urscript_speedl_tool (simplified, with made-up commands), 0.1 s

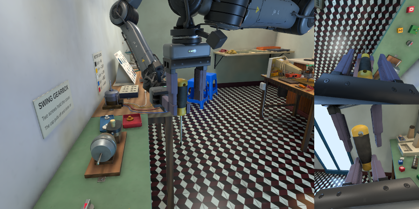R 52 184 460, 32 6 -95, -95 -1 -32, 26. L 62 144 433, 0 100 1, -95 0 -32, 58. Base. Camera 409, -2 35 94, 100 4 0

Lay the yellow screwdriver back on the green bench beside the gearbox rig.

right: speedl(in_tool([-0.002, 0.013, -0.019, -0.12, 0.01, 0.14]), a=5)
right: rq_move(255)
left: speedl(in_tool([0.182, -0.092, 0.029, 0.00, 0.00, 0.00]), a=5)
left: rq_move(97)
set_base([0.000, 0.000, 0.00])
